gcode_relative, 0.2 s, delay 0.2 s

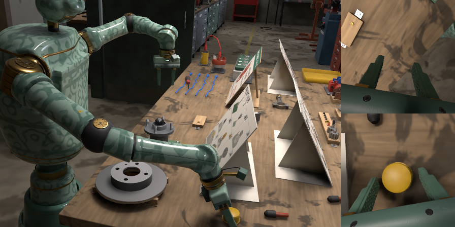R 703 -326 23, 43 6 -90, 11 -99 -1, 70. L 430 303 213, 0 1 -100, -97 -26 0, 50. Base. Camera 595 -1159 684, -9 92 -39, 99 11 4

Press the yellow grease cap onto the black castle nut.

T1 G91 G1 X0.3 Y0.1 Z-0.4 A-0.4 B-0.1 C0.0 S36.0
